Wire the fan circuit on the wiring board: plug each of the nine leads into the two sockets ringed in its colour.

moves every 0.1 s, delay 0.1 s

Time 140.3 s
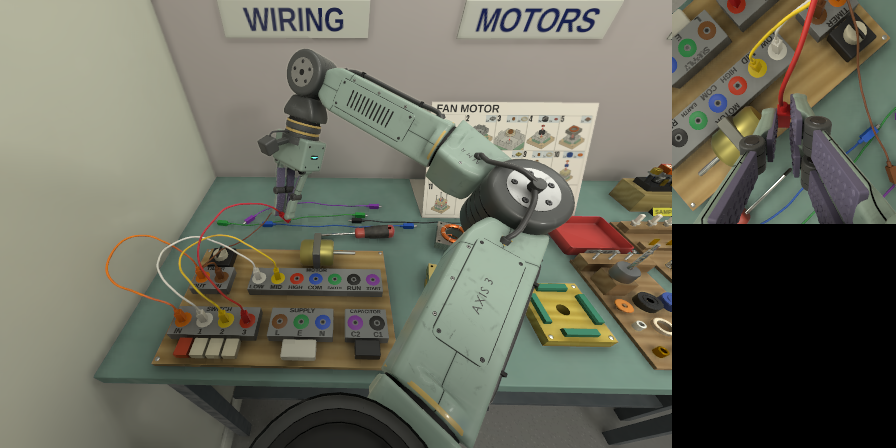C544 R477590353470590467430502571010e559557312

R533508469491527517500e555544438
R531513468492528518500
R524519469494527517500
R503527477497522514500
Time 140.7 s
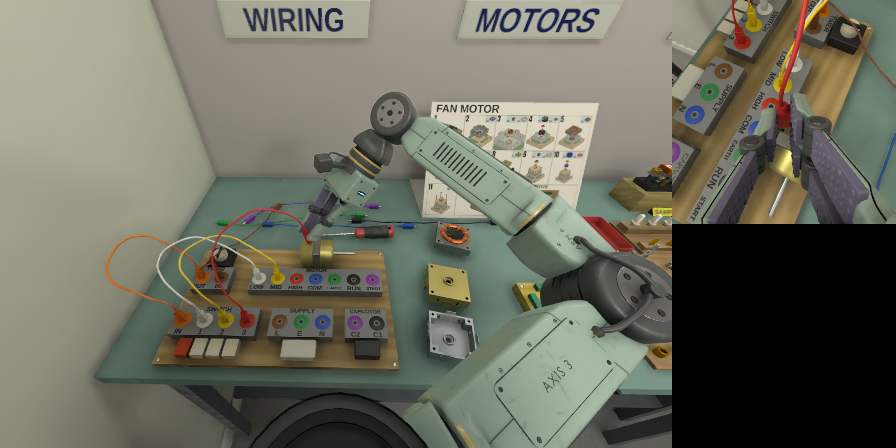C544 R491593340438574475463500593010e582573287

R483531488498514510500
R475524494499507505500
R477514496e499504502
R487505498
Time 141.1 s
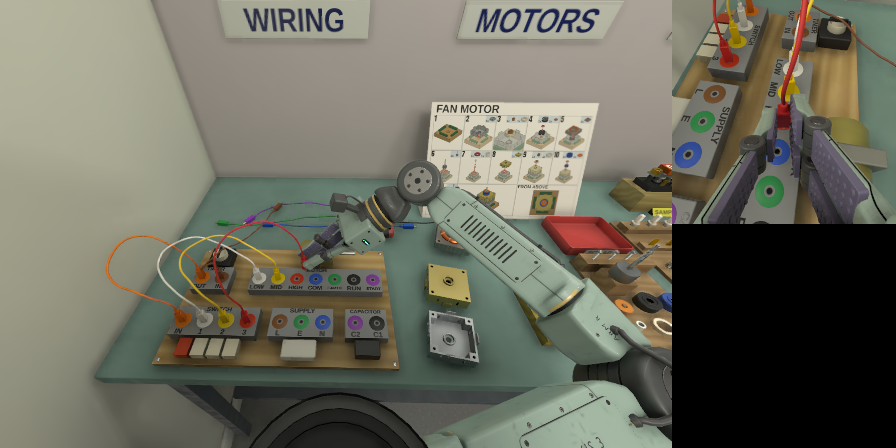C544 R487604333423563488485500599010e588589271

R495502499
hold
hold
hold
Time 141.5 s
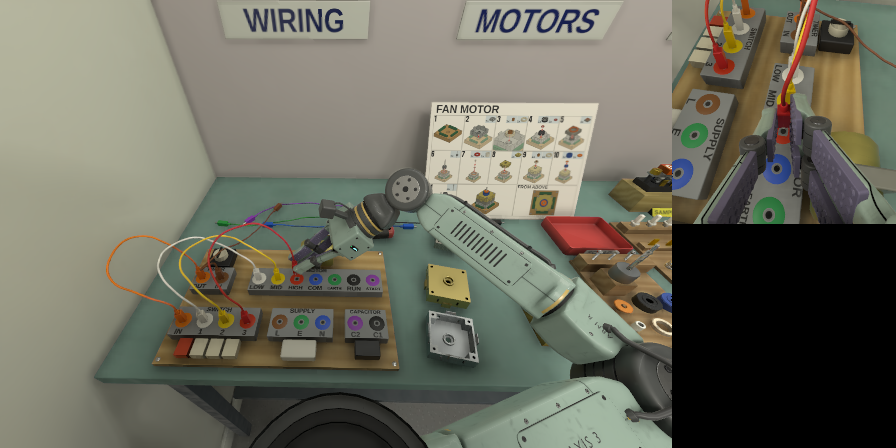C544 R484606333423563489486500599010e588588272

hold
R500505500
R499509500
R499511500
R500509500
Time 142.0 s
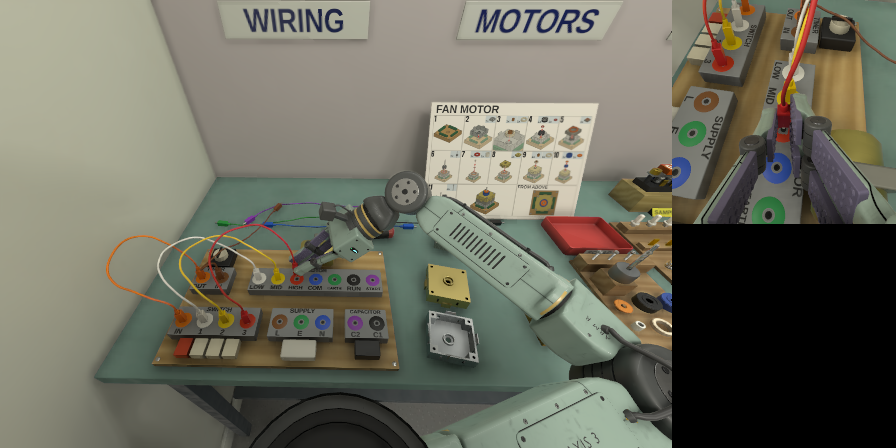C544 R484608333423563489486500599010e588589272

R500507500
R500504500
R500503500
hold
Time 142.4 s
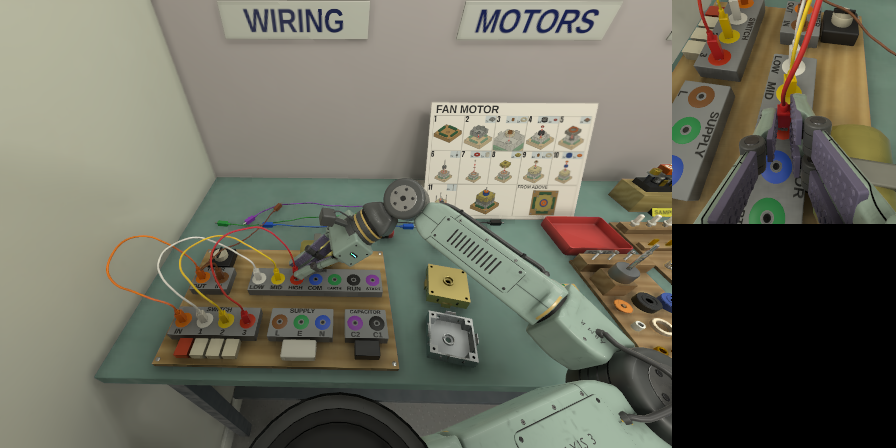C543 R483610333423563489486500599010e587591272

hold
hold
R500503501
R500504501
R500504501500500498500
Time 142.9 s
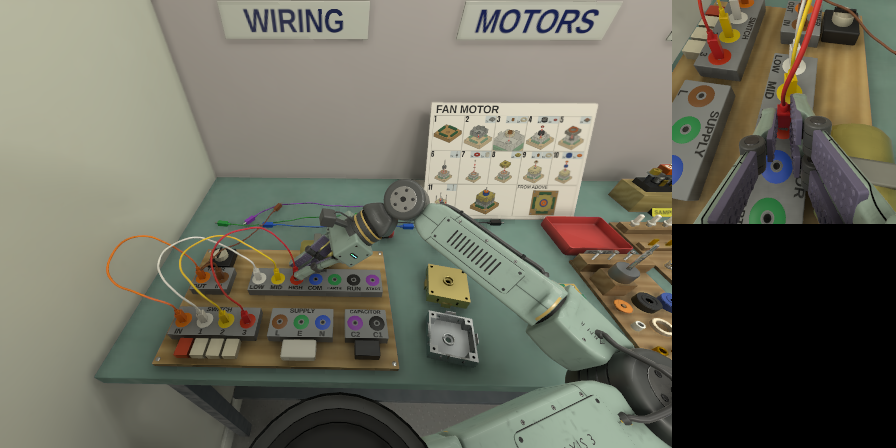C543 R484611333423562489486500599010e587591272

R500504501501500496500
R500504501501500493500
R500504501502500490500
R500505501502500488500
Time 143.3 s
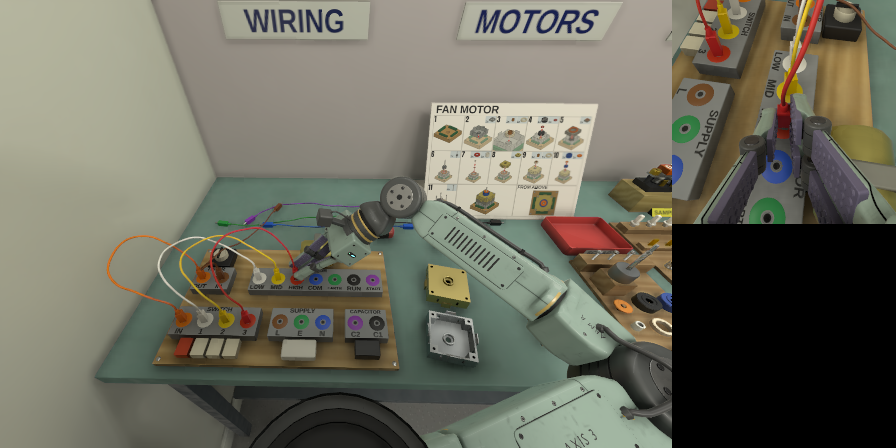C543 R483611333426566489485500599010e587589273

R501506501502500488500
R501508501501500492500
R501509501
R501508501
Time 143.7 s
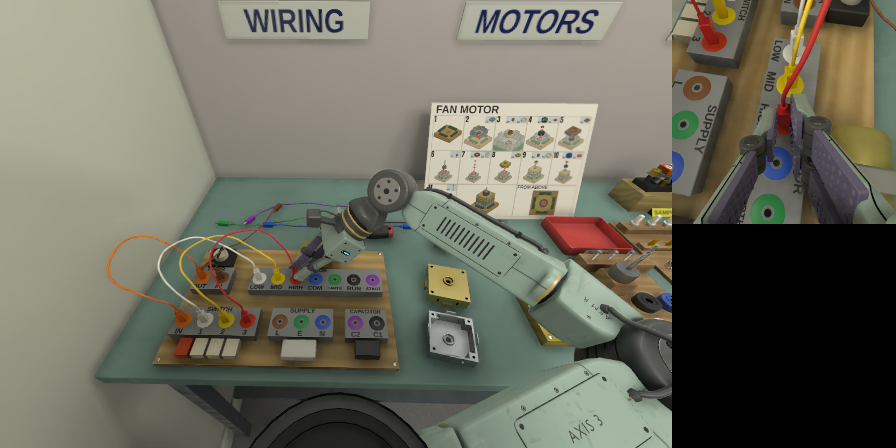C543 R483612333433574490485499599010e587582276

R501508501
hold
hold
R500503501
R500499501
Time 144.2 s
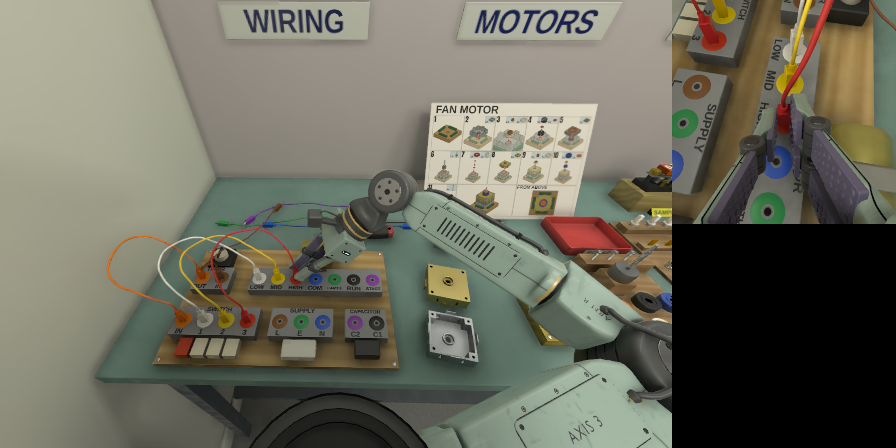C543 R483612333433574490485499599010e587582276

R500498501
hold
hold
R500497501
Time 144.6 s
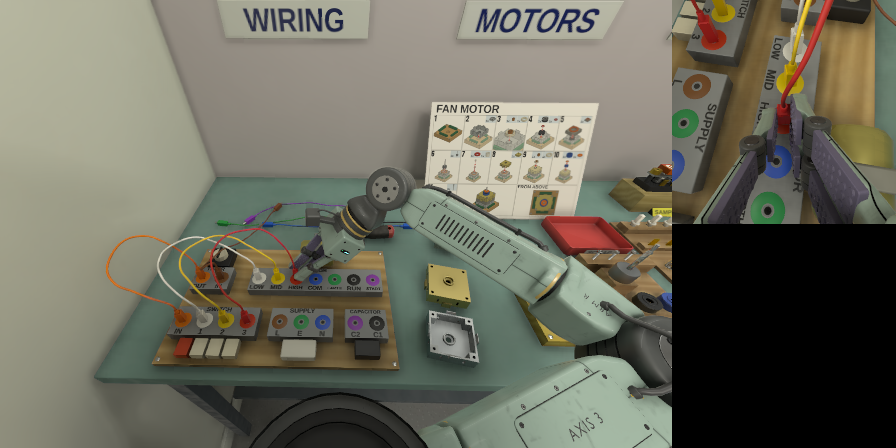C544 R483611333435575490485500599010e587580276

hold
hold
R501499501
R501500501501501500510
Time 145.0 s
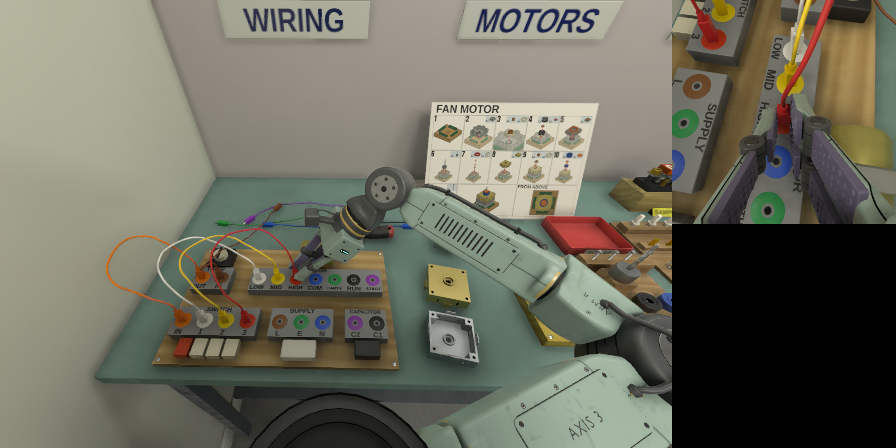C544 R483611333435576490485500599010e587580276

R501500501500501500509
Re501496498
R500501500
R501499502
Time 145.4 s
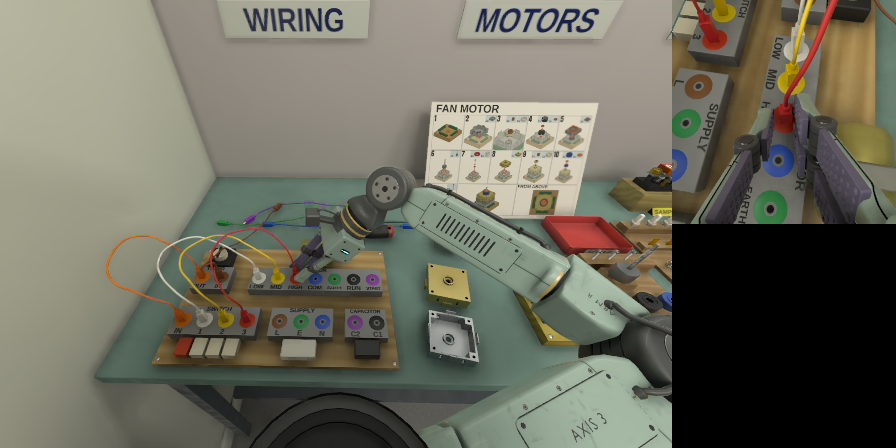C543 R483611332435576491486500599018e587579276

R507490503
R515478506501499499500
R522463511502494494500
R520456518503488487500
